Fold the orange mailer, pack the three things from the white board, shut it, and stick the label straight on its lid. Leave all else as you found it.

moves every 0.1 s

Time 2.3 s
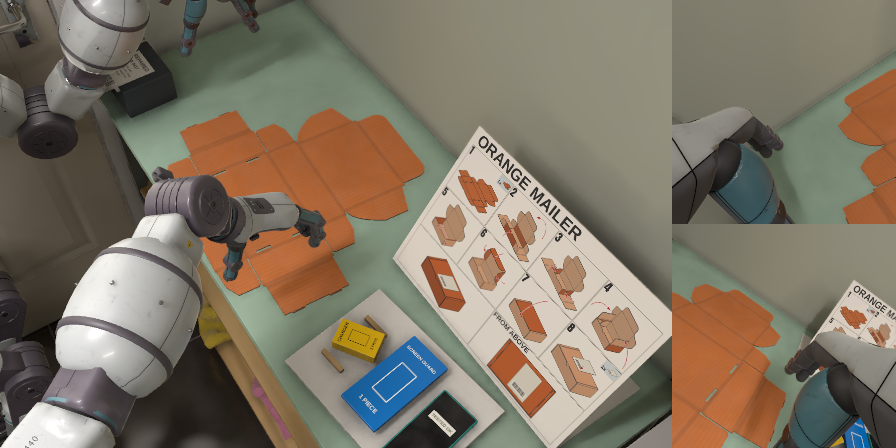C555 R473748414501600500585500553119t521486652i530630654m506630655e412692291 L443740534500600500415500447119t521514652i530370654m506370654e353775510

hold
B500499500
B499497501
B497493503
B495489505
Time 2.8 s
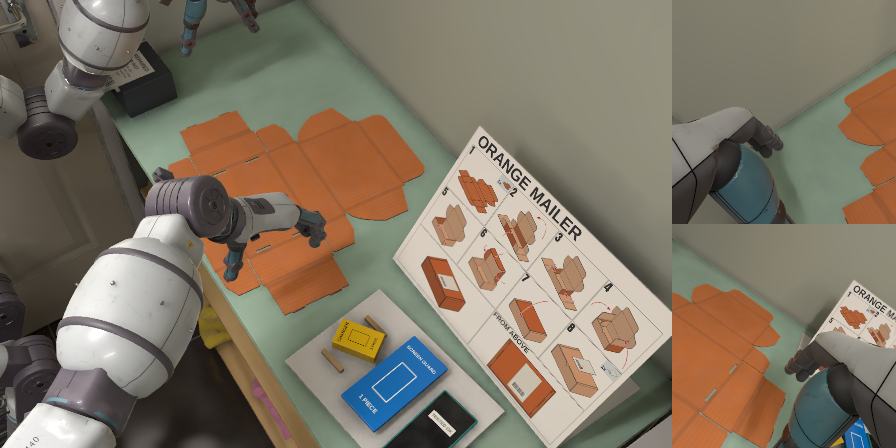C555 R474748413501600499585500553119t521486652i530630654m506630655e412692290 L443740534500600500415500447119t521514652i530370654m506370654e353775509

B493485506
B492482506
B491478508
B489475509
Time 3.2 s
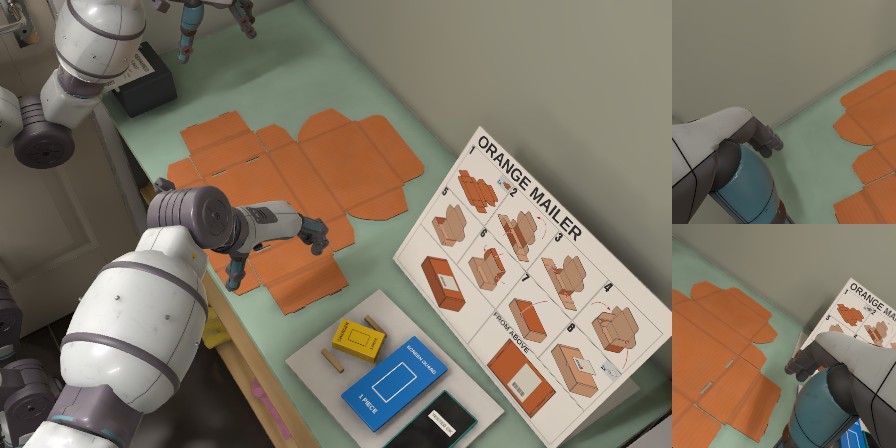C555 R475748409501600500584500554119t521486652i530630654m506630655e416692284 L442740530500600500416500446119t521514652i530370654m506370654e352775503

B488472511
B487470511
B486467513
B485465513
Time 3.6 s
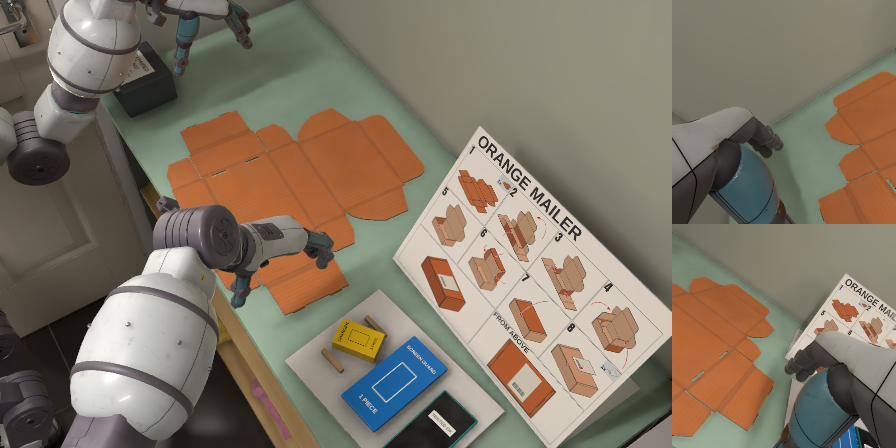C555 R477748401501600500582500557119t521486652i530630654m506630655e422692275 L440740520500600500418500443119t521514652i530370654m506370654e352775491

B484462514
B483461514
B483459516
B483459516
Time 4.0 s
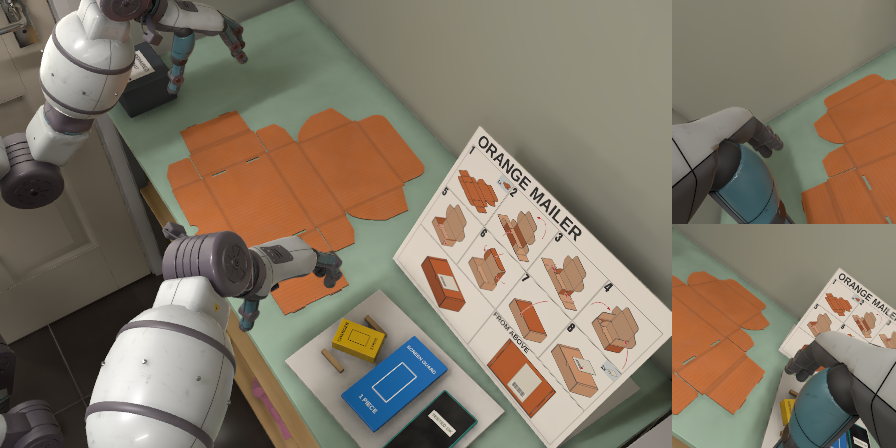C555 R481748392501600500580500560119t521486652i530630654m506630655e431692264 L439740509500600500420500439119t521514652i530370654m506370654e352775477

B482458516
B482458516
B482457516
B482457516
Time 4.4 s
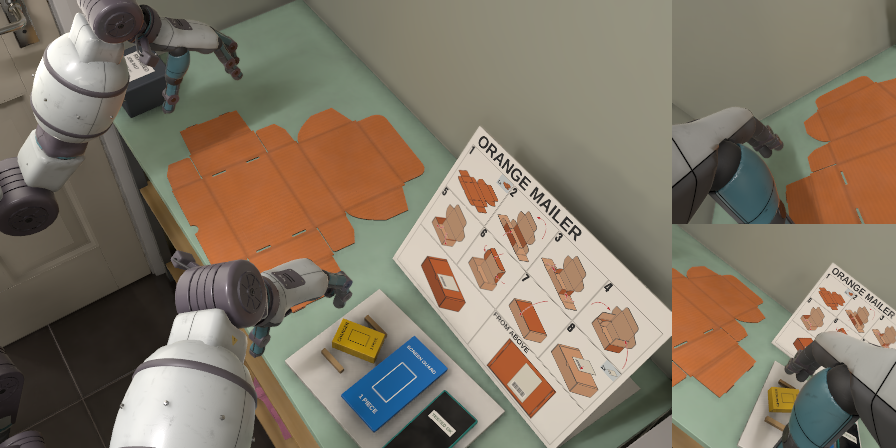C555 R485748382501600500577500564119t521486652i530630654m506630655e441692252 L438740497500600500423500436119t521514652i530370654m506370654e352775461

B482458515
B483460515
B484461515
B484462515
